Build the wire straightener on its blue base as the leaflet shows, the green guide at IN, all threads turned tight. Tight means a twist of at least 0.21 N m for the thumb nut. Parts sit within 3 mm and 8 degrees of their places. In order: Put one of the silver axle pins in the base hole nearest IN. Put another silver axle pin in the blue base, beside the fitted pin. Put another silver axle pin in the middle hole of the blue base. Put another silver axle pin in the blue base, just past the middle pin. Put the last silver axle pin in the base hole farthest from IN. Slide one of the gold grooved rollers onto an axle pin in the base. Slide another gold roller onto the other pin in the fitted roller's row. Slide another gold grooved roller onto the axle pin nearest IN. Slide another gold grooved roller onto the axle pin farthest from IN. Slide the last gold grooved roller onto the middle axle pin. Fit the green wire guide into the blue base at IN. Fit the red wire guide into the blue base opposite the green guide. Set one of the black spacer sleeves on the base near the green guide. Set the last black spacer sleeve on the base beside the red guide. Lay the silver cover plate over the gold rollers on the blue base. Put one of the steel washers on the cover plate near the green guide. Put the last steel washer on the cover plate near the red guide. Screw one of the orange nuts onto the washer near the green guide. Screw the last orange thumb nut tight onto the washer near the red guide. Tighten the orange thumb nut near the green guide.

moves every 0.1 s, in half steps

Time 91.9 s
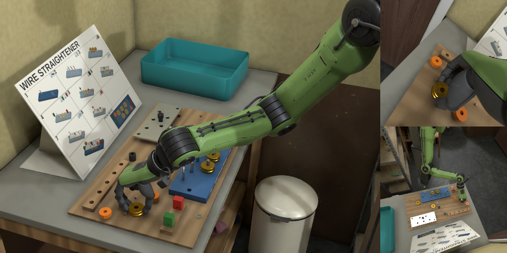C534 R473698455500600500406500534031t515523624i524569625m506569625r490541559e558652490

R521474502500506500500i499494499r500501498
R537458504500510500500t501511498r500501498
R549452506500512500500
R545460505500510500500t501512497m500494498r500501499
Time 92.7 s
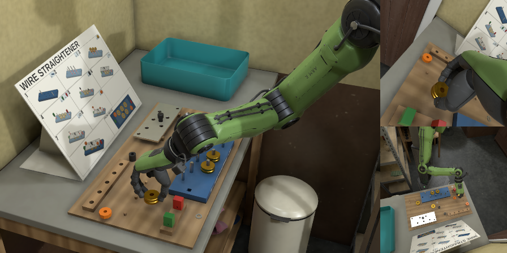C534 R482688456500600500409500541031t515523624i524569625m506569625r490543556e561651495

B500500496
B500500482
R501498503 B500500463
B500500446
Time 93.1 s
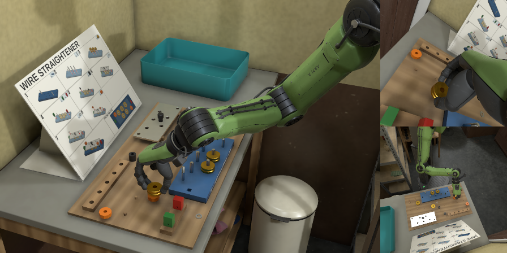C534 R484688466500600500412500547031t515523624i524569625m506569625r490543556e564651498

B500500439
R502500501 B500500440
B500500450
B500500466
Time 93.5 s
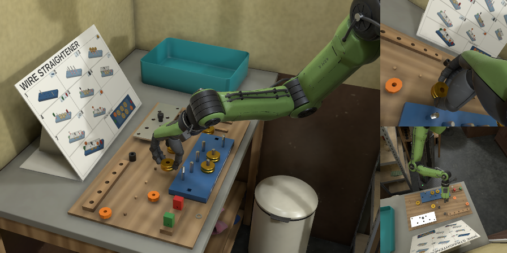C534 R491688489500600500421500561031t515523624i524569625m506569625r490543556e575651509

hold
R499498497
hold
hold
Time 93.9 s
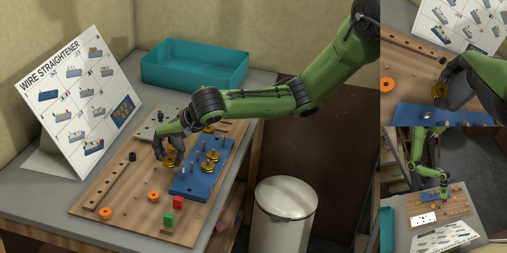C534 R492688491500600500421500562031t515523624i524569625m506569625r490543556e577651510

hold
hold
R522488498500504500500
R543476495500506500500
